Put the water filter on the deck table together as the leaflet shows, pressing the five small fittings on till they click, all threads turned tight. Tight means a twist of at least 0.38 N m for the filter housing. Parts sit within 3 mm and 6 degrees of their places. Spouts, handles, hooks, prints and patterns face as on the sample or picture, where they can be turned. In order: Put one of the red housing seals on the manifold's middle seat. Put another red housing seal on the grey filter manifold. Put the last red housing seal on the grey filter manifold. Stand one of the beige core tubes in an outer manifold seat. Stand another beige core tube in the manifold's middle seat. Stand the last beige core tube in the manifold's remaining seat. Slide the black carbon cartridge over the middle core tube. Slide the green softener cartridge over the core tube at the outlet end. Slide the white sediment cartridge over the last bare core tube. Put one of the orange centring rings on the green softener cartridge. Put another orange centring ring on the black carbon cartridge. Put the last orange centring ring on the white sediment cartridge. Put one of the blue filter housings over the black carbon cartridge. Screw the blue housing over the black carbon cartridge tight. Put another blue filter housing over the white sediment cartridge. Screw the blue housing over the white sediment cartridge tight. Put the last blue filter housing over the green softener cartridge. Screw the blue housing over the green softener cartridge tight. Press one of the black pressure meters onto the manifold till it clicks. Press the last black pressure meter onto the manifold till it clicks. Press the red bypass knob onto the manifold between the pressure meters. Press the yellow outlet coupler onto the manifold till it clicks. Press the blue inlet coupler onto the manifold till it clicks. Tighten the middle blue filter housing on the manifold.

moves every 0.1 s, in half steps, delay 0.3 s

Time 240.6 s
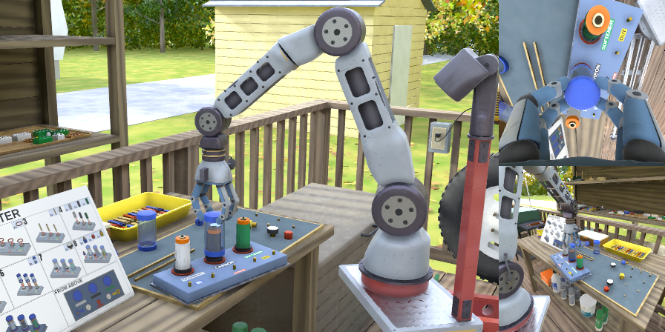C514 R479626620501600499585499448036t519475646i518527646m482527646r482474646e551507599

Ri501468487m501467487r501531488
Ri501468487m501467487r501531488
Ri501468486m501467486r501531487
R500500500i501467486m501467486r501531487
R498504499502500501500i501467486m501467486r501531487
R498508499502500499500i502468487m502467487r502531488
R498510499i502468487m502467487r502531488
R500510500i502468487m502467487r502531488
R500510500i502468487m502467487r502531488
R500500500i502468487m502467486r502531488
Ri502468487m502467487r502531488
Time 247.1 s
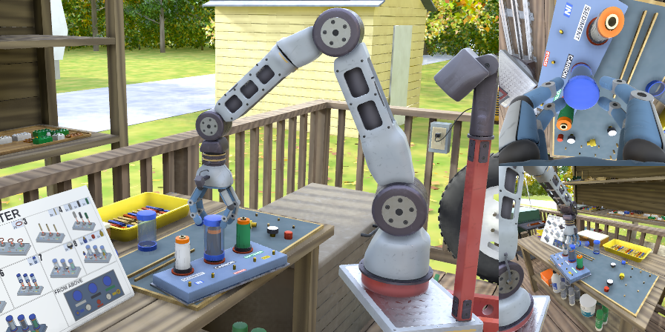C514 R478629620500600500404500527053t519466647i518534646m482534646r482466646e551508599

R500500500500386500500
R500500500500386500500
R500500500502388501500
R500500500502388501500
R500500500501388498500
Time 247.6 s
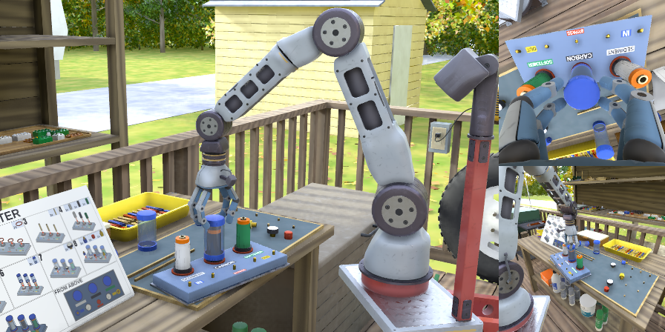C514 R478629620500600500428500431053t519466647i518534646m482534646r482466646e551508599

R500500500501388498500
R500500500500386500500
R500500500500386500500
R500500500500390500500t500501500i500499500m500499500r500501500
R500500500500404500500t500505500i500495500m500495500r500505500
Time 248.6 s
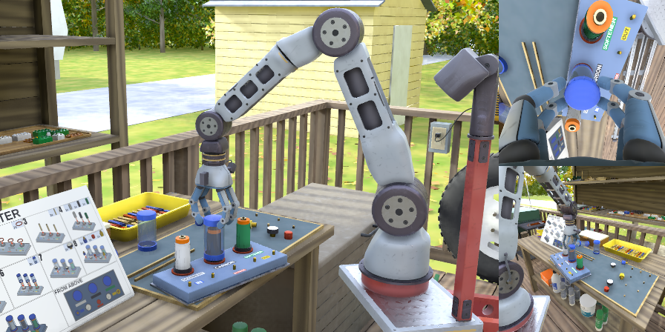C514 R478629620500600500585500448046t519469647i518531646m482531646r482469646e550508599

R500500500500502500500t500507498i500489497m500487497r500510497
R500500500500524500500t500512496i500481495m500479495r500517495
R500500500500552500500t500514496i500479494m500479494r500520494
R500500500500582500500
R500500500500602500500i500481494
R500500500500610500500
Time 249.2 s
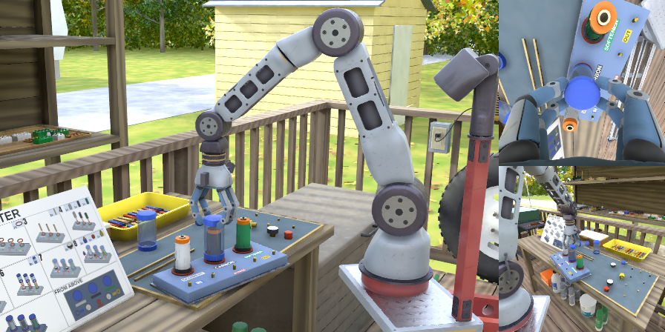C514 R478629620500600500586500448039t519473646i518528646m482528646r482473646e550508599

R500500500500612500500
R500500500500614500500
R500500500500614500500
R500500500500614500500
R500500500500612500500
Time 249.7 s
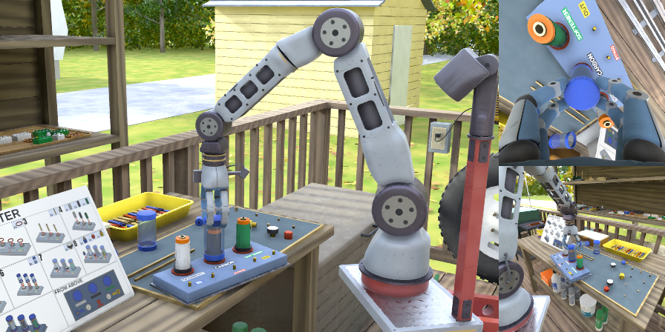C514 R478629620500600500514500401038t519473646i518528646m482528646r482473646e550508599

R500500500500612500500
R500500500500614500500
R499500502500614500500
R499500502500614500500
R500500500499614502500
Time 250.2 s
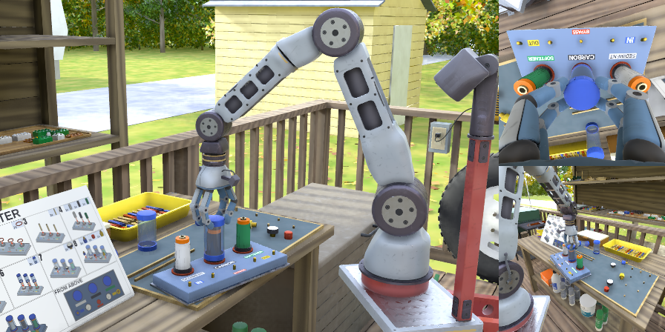C514 R478629619500600500422500437038t519473646i518527646m482528646r482473646e550508599

R500500500499612502500
R500500500500612500500
R499500502500614500500
R499500502500614500500
R500500500500614500500
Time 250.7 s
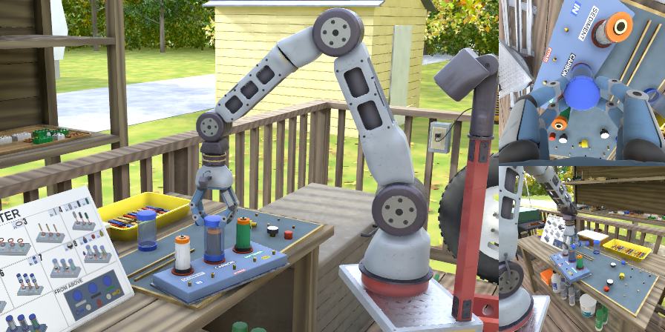C514 R478629619500600500406500535038t519473646i518527646m482527646r482473646e550508599

R500500500500612500500
R500500500499612502500
R499500502499614502500
R499500502500614500500
R500500500500614500500
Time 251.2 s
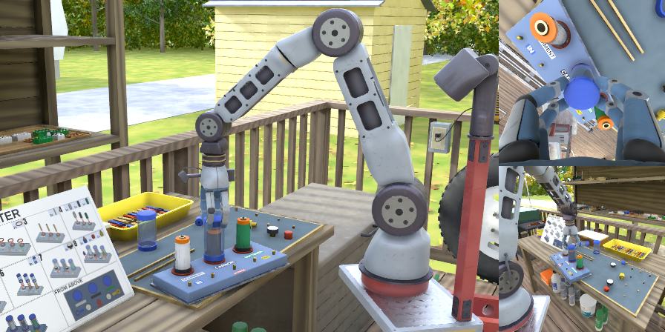C514 R478629619501600500473500596038t519473646i518527646m482527646r482473646e550508599

R500500500500612500500t499511497i500485496m500485496r500515496
R500500500500612500500t500504499i500494499m500494499r500506499
R500500500500612500500t500499500i500501500m500500501r500499500
R500500500500598500500m500501500
R500500500500574500500t500499500
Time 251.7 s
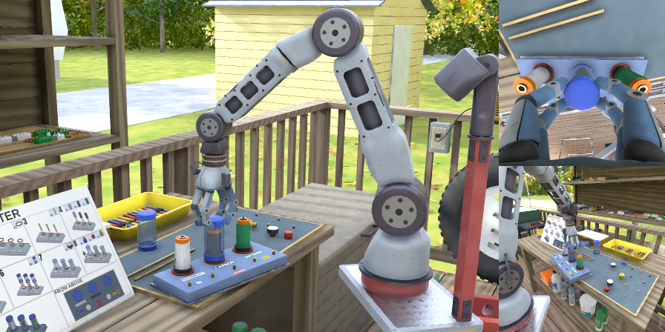C514 R478629619500600500576500565038t519473646i518527646m482527646r482473646e550508599

R500500500500520500500i500501500m500500499r500499500
R500500500500464500500t500498500i500502500m500502500r500498500
R500500500500422500500t500495500i500505500m500505500r500495500
R500500500500398500500t499494500m500506500r500495500
R500500500500390500500t499497500i500503500m500503500r500497500
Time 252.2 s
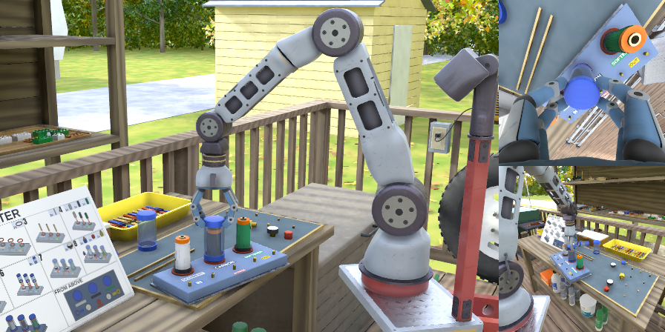C514 R478629619500600500600500502043t519471647i518529646m482529646r482470646e550508599

R500500500500388500500
R500500500500386500500
R500500500502386501500
R500500500502388501500
R500500500500388500500
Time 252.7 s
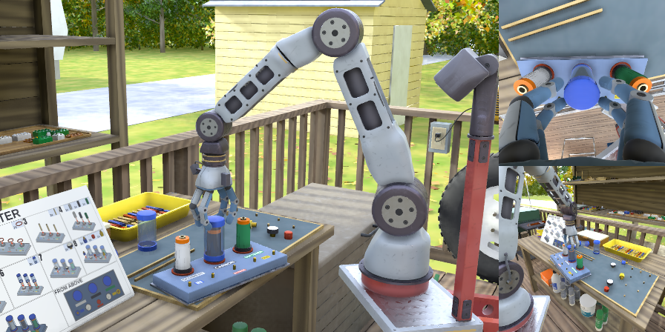C514 R478629619500600500570500571052t518466647i518534646m482534646r482466646e550508599

R499500502500388500500
R499500502500388500500
R500500500500386500500
R500500500500386500500
R500500500500388500500
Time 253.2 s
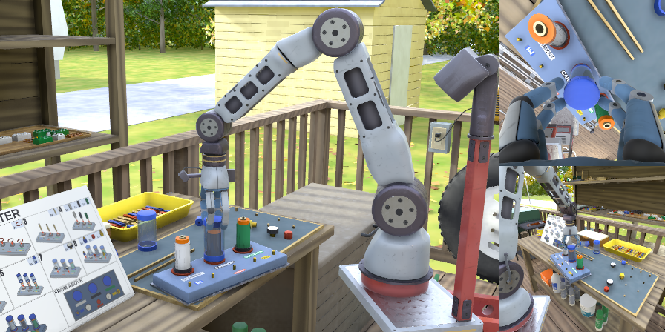C514 R478629620500600500465500594052t518466647i518534646m482534646r482466646e550508599

R500500500501388498500
R500500500501388498500
R500500500500388500500
R500500500500386500500
R500500500500386500500
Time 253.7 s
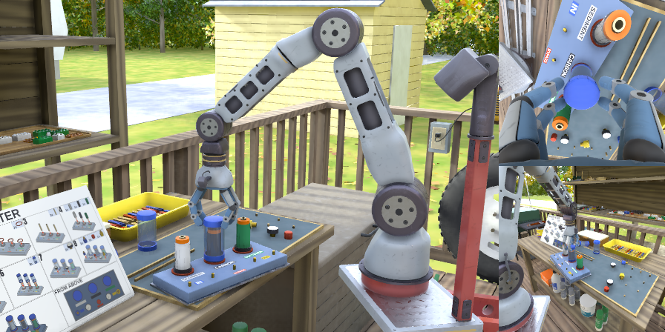C514 R478629620500600500404500528052t518466647i518534646m482534646r482466646e550508599

R500500500500388500500
R500500500500388500500
R500500500500388500500
R500500500500388500500
R500500500500386500500
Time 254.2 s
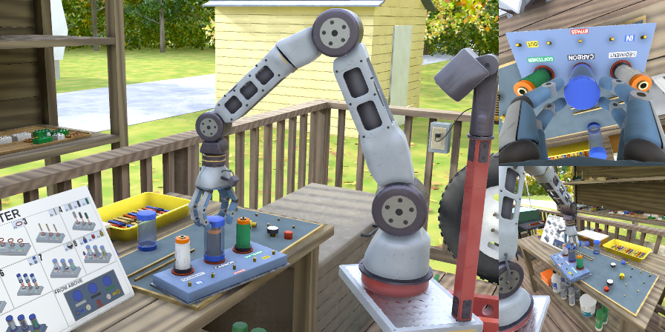C514 R478629620500600500434500425052t518466647i518534646m482534646r482466646e550508599

R500500500502386501500
R500500500502388501500
R501500498500390500500t500501500i500499500m500499500r500501500
R500500500500404500500t500505500i500495500m500496500r500505500
R500500500500424500500m500495500
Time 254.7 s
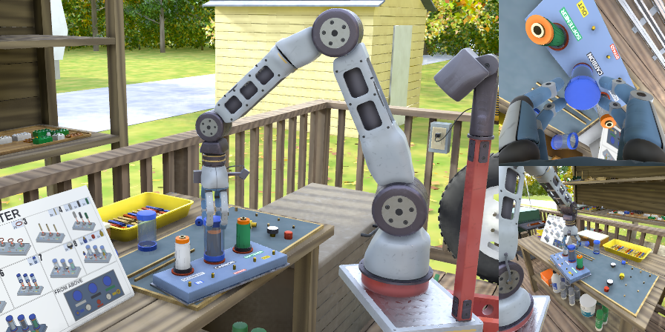C514 R478629620500600500531500405052t518466647i518534646m482534646r482466646e550508599

R500500500500454500500t500505500r500505500
Rt500505500i500495500m500496500r500505500
Rt500505500m500496500r500505500
Rt500501500i500500501m500500501r500501500
R500500500500504500500t500505498i500493498m500493498r500507498
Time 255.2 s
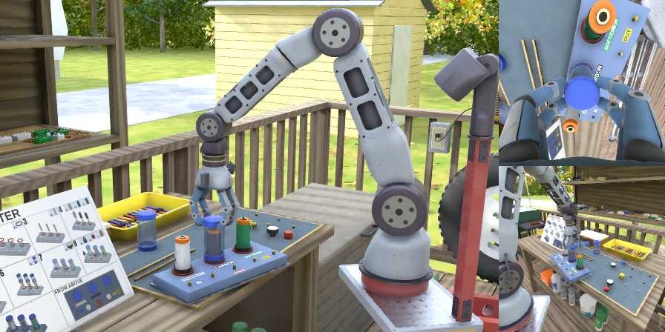C514 R478629620500600500588500453043t518471647i518530646m482530646r482470646e550508599

R500500500500526500500t500510497i500484496m500484496r500515496
R500500500500552500500t500515495i500479493m500479493r500520494
R500500500500580500500t500514496m500480494
R500500500500602500500t500511497i500484496m500484496r500516496
R500500500500612500500t500509498i500487497m500487497r500512497
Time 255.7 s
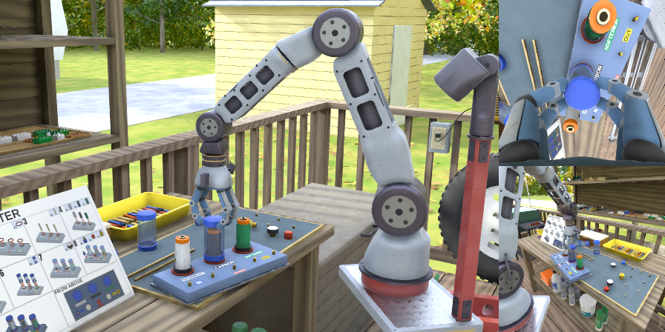C514 R478629620500600500585500447039t518473646i518528646m482528646r482473646e550508599

R500500500500612500500i500486496r500513496
R500500500500612500500t500511497i500484496m500484496r500516496
R500500500500614500500t500510497i500486496m500486496r500514496
R500500500500614500500t500511497i500484496m500484496r500516496
R500500500499612502500t500512497i500482495m500482495r500518495
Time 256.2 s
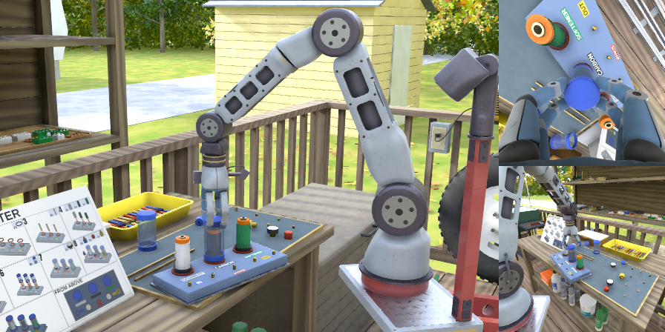C514 R478629620500600500513500401038t519474646i518527646m482528646r482473646e550508599

R500500500499612502500t500513496i500481494m500481494r500519494
R499500502500614500500
R499500502498614499500
R500500500499614502500
R500500500500614500500
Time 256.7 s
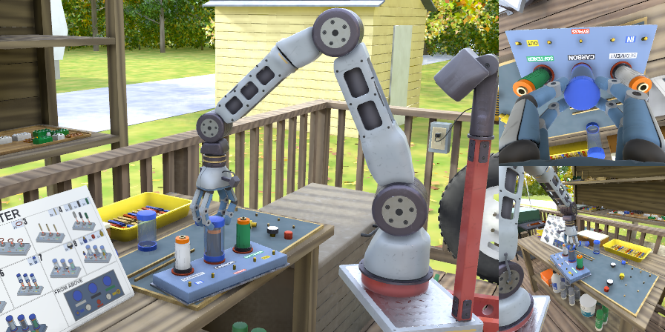C514 R479630619500600500422500438037t519474646i518527646m482527646r482473646e550508599

R499500502500612500500
R499500502500612500500
R499500502499614502500
R499500502499614502500
R499500502500612500500
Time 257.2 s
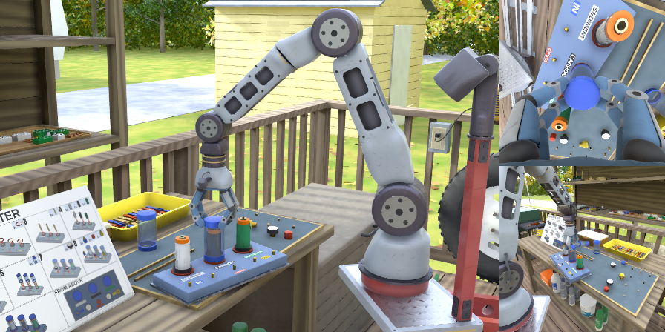C514 R479630619501600500404501526037t519474646i518527646m482527646r482473646e550508599

R499500502500612500500
R500500500500614500500
R500500500500614500500
R499500502500614500500
R499500502502612501500
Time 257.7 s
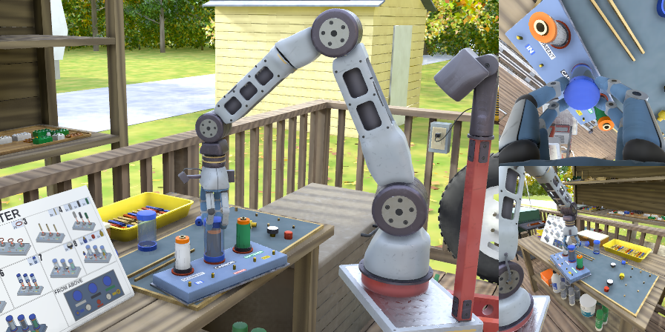C514 R478630619500600500473500596037t519474646i518527646m482527646r482473646e550508599

R500500500502612501500t499510497i501485496m501485496r501515496
R500500500500614500500t500504499i500494499m500494499r500506499
R500500500500612500500t500499500i500501500m500500501r500499500
R500500500500596500500m500501500
R500500500500572500500i500501500
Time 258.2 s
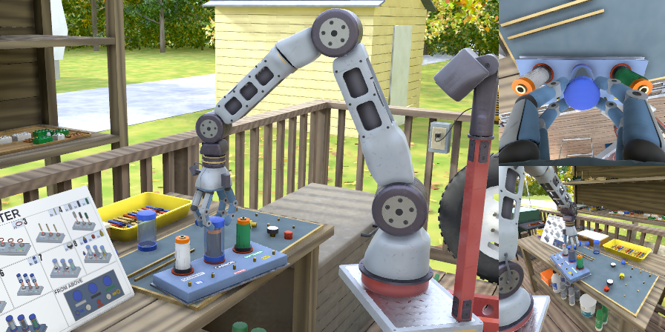C514 R478630619500600500576500565037t519474646i518527646m482527646r482473646e550508599

R500500500500520500500t500499500m500501499r500499500
R500500500500466500500t500498500i500502500m500502500r500498500
R500500500500424500500t500494500i500505500m500505500r500495500
R500500500500400500500t500493500i500506500m500506500r500495500
R500500500500390500500t499495500i500504500
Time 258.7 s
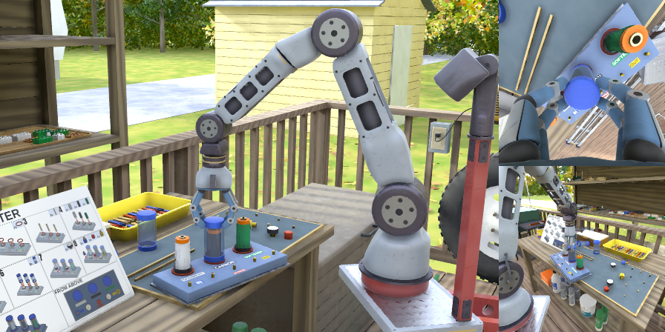C514 R478630620500600500600500502041t519472646i518529646m482529646r482471646e550508599

R500500500500388500500t499499500i500501500m500501500
R500500500500388500500
R500500500500388500500
R500500500500388500500
R500500500500388500500
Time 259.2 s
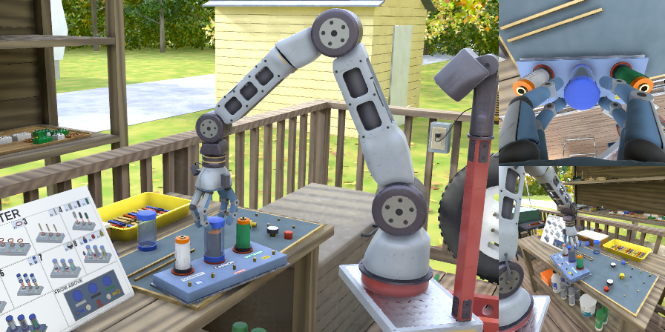C514 R478630619500600500563500577053t518465646i518534646m482535646r482466646e550508599

R500500500500388500500
R500500500500388500500
R500500500500388500500
R500500500500388500500
R500500500500388500500
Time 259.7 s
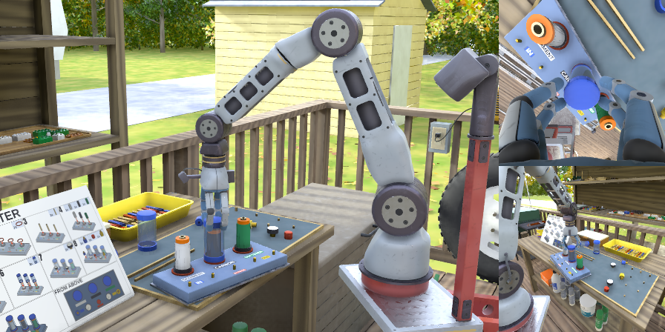C514 R478630619500600500467500594052t518466646i518534646m482534646r482466646e550508599

R499500502500388500500
R499500502500388500500
R500500500500388500500
R501500498500388500500
R500500500500388500500
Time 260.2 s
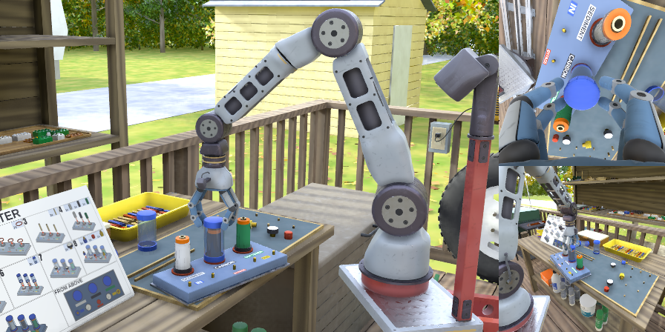C514 R478630620500600500402500520052t518466646i518534646m482534646r482466646e550508599

R500500500500388500500
R500500500500390500500t500501500i500499500m500499500r500501500
R500500500502404501500t500505500i500495500m500496500r500504500
R500500500502424501500r500505500
R500500500500456500500t500505500i500495500m500496500
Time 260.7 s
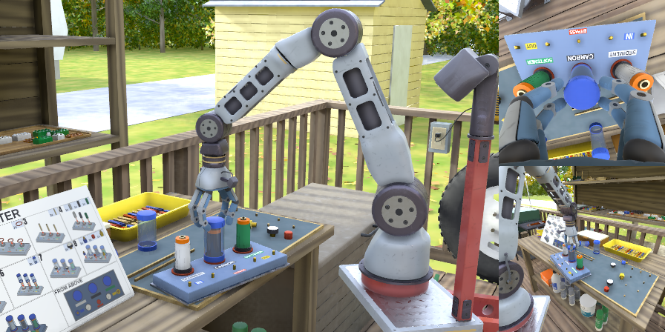C514 R478630620500600500432500427052t518466646i518534646m482534646r482466646e550508599

Rt500505500i500495500m500496500r500504500
R500500500500498500500t500499500i500499500m500496500r500504500
Rt500499500m500501500r500504500
R500500500500502500500t500503499i500495499m500497499
R500500500500524500500t500513497i500484496m500485496r500515496
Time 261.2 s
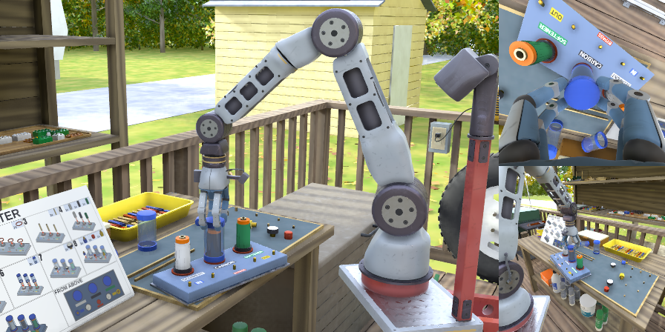C514 R478630620500600500481500402043t518471647i518530647m482530646r482471646e550508599

R500500500500552500500t500521494i500472491m500473492r500526491
R500500500500580500500t500524492i500466487m500467488r500532487
R500500500500600500500
R500500500500610500500t500517494i500475491m500477492r500524491
R500500500500612500500m500478493
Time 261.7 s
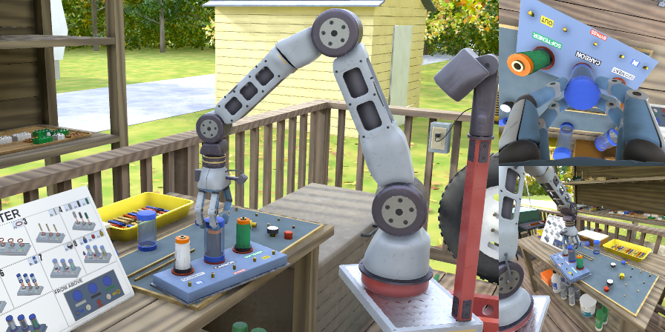C514 R478630620500600500457500410038t518473646i518527646m482527646r482474646e550508599

R500500500499612502500t500519493i500472490m500475491r500527490
R500500500499612502500t499521492i500469488m500471489r500530488
R500500500500612500500t499522492i500468487m500470488r500532487
R500500500500612500500
R500500500499612502500
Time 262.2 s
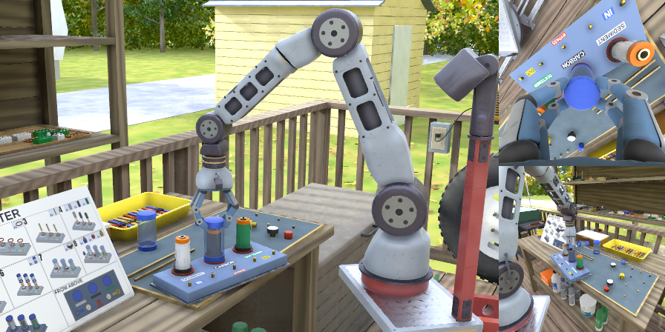C514 R478630620500600500401500487038t519474646i518527646m482527646r482474646e550508599

R500500500499612502500
R499500502500614500500t500517494i500475491m500477492r500524491
R499500502500614500500t500515495i500477492m500479493r500522492
R500500500500612500500t500517495i500475492m500478493r500524492
R500500500499612502500t499519494i500472490m500475491r500527490
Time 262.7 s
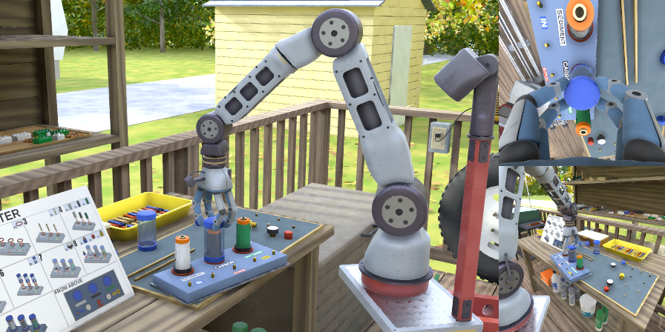C514 R479630619500600500437500578037t519474646i518527646m482527646r482474646e550508599

R499500502500612500500t499521492i500469488m500471489r500530488
R499500502500612500500t499523492i500468487m500470489r500532487
R500500500500612500500
R500500500500610500500
R499500502500586500500
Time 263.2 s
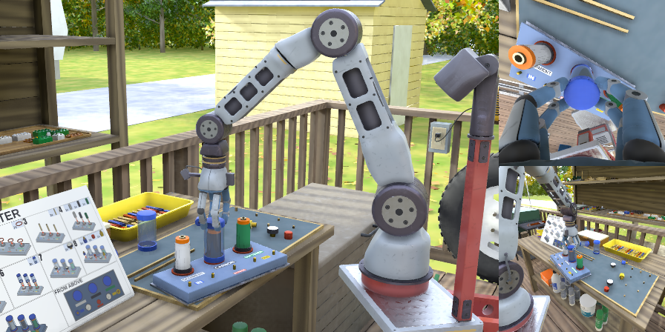C514 R479630619500600500524500597038t518473646i518527646m482526646r482474646e550508599

R500500500500482500500
hold
hold
hold
hold
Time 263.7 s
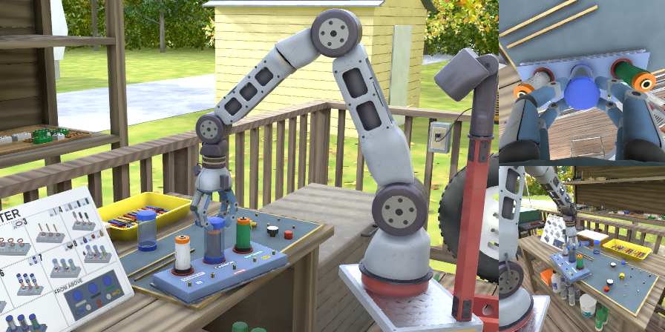C514 R478630619500600500571500571037t519474646i518527646m482526646r482474646e549508599

hold
R500500500500520500500t499523491i500466486m500469488r500533486
R500500500500540500500t499524491i501465485m501468487r501534485
R500500500500550500500
R500500500500550500500t500525490
R500500500500542500500
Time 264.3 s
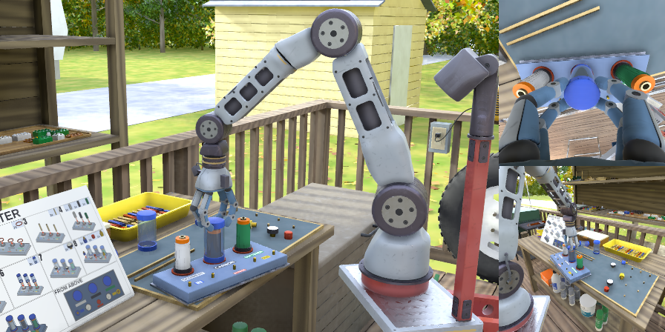C514 R478630619500600500577500564037t518474646i518527646m482526646r482474646e549508599

R500500500500532500500
R500500500500522500500
R500500500500514500500
R500500500500510500500
R500500500500510500500
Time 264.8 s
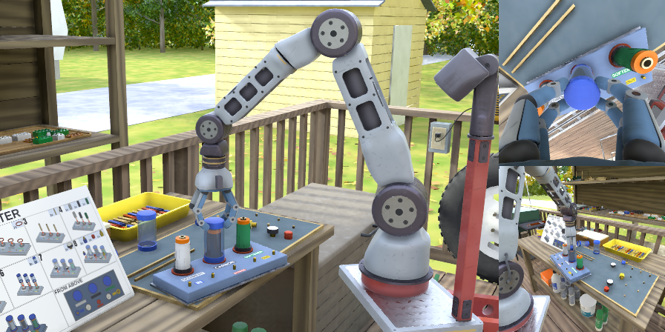C514 R478630619500600500594500534037t519474646i518527646m482526646r482474646e549508599

R500500500500512500500
R500500500500512500500
R500500500499512502500
R500500500499512502500
R500500500500512500500
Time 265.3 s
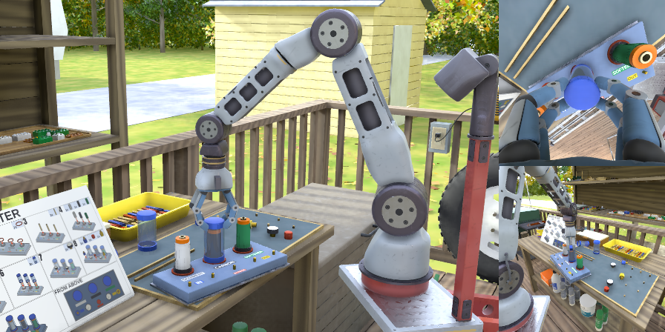C514 R478630619500600500596500528037t519474646i518527646m482527646r482474646e549508599

R500500500500510500500
R500500500500510500500
R500500500500512500500
R500500500500514500500
R500500500500500500500
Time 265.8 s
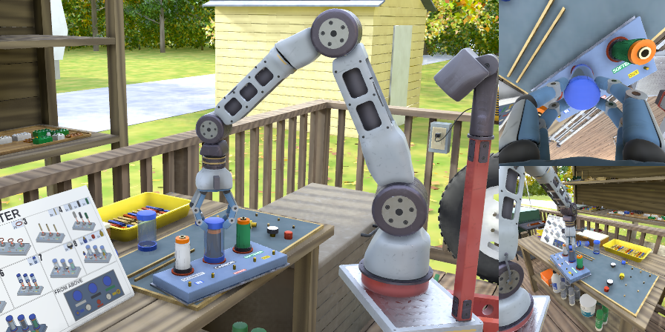C514 R478630619500600500598500521037t518474646i518527646m482527646r482474646e549508599

Ri501466485m501467486r501533486
hold
hold
hold
hold
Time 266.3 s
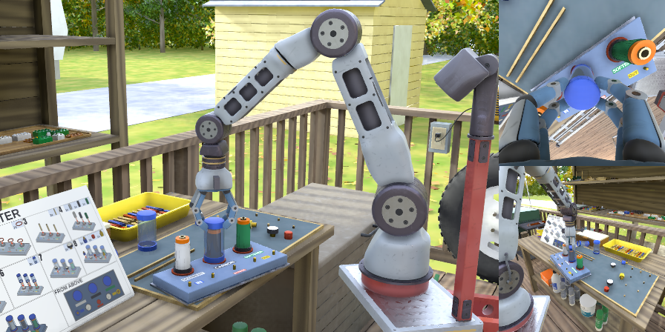C514 R478630619500600500598500521037t518474646i518527646m482527646r482474646e549508599

hold
R500500500500502500500t500514495i500480493m500481494r500519494
Rt500501500i500498500m500498500r500502500
R500500500500500500500t500499500i500501500m500501500r500499500
hold
R500500500500500500500t500500499
R500500500500494500500t500500499i500501500m500500499r500499500
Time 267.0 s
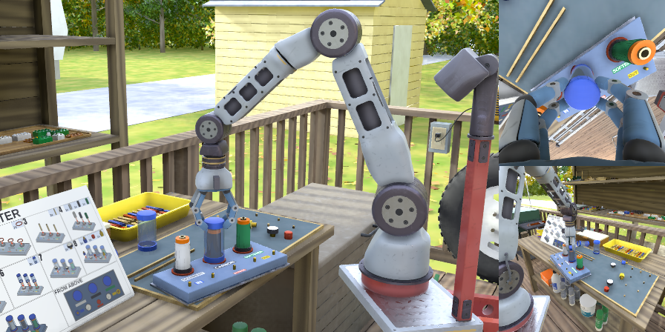C514 R478630619500600500598500522040t518472646i518528647m482528646r482473646e549508599

R500500500500472500500t500496500i500504500m500504500r500496500
R500500500500444500500t500494500i500506500m500506500r500494500
R500500500500414500500t500494501i500506500m500507501r500494500
R500500500500394500500t500498501i500502500m500503501r500497500
R502500501500386500500
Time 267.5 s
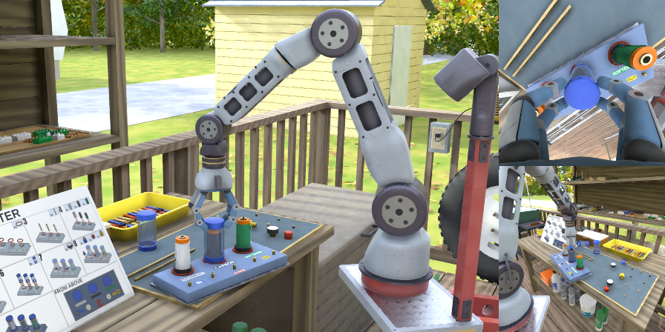C514 R478630619501600500593499536046t519469646i518531647m482531646r482470646e549508599

R502500501500384500500t500501500m500499500
R500500500499384502500
R500500500500384500500
R500500500500384500500
R500502500500384500500
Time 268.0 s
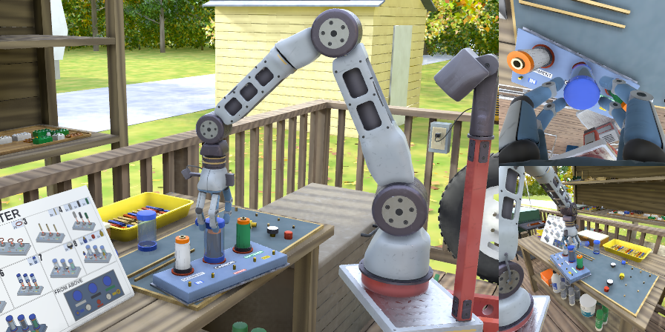C514 R479630619500600500522500597052t519466647i518534647m482535647r482466646e550508599

R500500500500384500500
R500500500500382500500
R500500500500382500500
R500500500500386500500
R500500500500404500500
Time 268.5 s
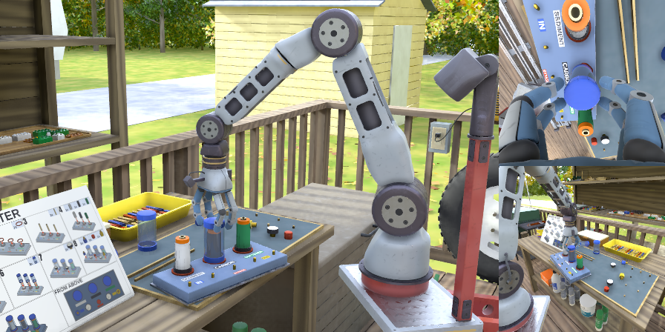C514 R479631619500600500433500574052t519466647i518534647m482534646r482466646e550508599

R500500500500426500500
R500500500502456501500
hold
R500500500500498500500
hold
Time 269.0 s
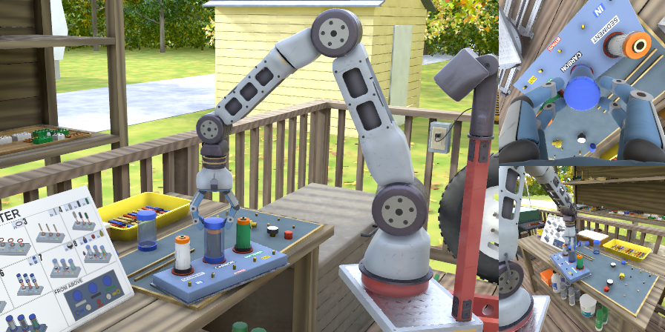C514 R479630619500600500401500488052t519466647i518534647m482534646r482466646e550508599

hold
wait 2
R497478503t500497500i500503500m500502500r500497500
R489458509t500495500i500505500m500504500r500495500
R462454530
R432468551m500503500
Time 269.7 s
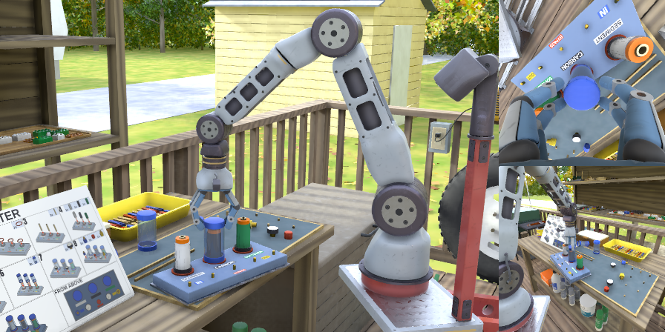C514 R479631619500600500401500485052t519466647i518534647m482534646r482466646e550508599

R413478566500502500500i500501500
R407486572
R402496575500502500500
R402502575
R405512573
